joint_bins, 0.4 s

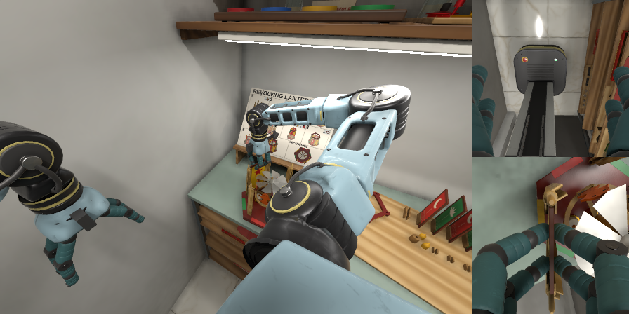R joints 47 116 -67 106 -81 73 22, 278 -579 988, -6 -6 -100, -88 48 3, 0, tips 19 -6 130, 19 7 130, -19 7 130, -19 -6 130. L joints 99 2 -82 84 -82 99 -6, 404 -81 1114, 0 0 -100, 0 -100 0, 112, tips 19 66 131, 19 -66 131, -19 -66 131, -19 66 131. Torso joints 747. Base. Head -60 39. Camera 96 -77 1458, 39 -67 -63, -86 -50 0

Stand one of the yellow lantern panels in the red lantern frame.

126 127 126 128 127 124 128 0 128 128 128 128 128 128 128 128 128 128 128 128 128 128 128 128 128 128 128 255 128 128 128 128 128 128 128 128 128 128 128 128 128 128 128 128 128 128
